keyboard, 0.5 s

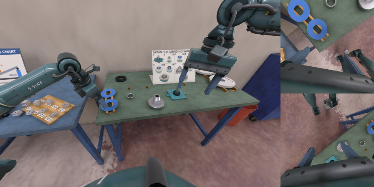R 190 195 280, -9 100 1, -95 -9 31, 83. L -214 326 356, 13 97 19, 77 3 -63, 110. Base. Camera 495, 0 62 78, 100 0 0

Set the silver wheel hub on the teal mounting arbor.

R> a17 f90 w91 k7 e34 j17 x7 L> a3 f89 w66 k10 q36 j2
